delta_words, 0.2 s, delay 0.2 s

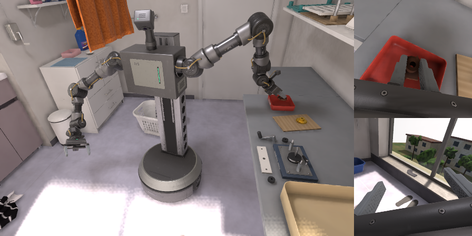R -644 807 879, 48 7 -87, -78 -41 -46, 110. L 617 623 1116, 78 62 7, 8 0 -100, 23. Base. Camera 1514, -4 56 83, 100 7 0

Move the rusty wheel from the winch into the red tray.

R right 0 L down 24 tipaway 0 close 23 B500500500
